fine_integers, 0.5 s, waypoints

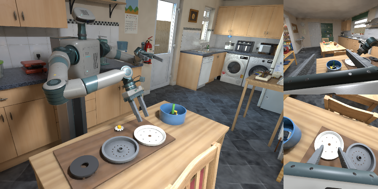R 687 -320 121, 50 -9 -86, -19 -98 0, 60. L 586 173 349, 78 -63 -7, -61 -78 13, 128. Base. Camera 940 -1083 583, -31 87 -38, 93 36 6
68652,-31955,12095,29750,-2830,8100,5977,58598,17263,34929,19006,-5330,16901,12800,0,0,0

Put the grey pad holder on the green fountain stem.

61092,-48343,9190,28637,-6209,7828,5978,58597,17204,34931,19008,-5324,16917,12800,13,8,2
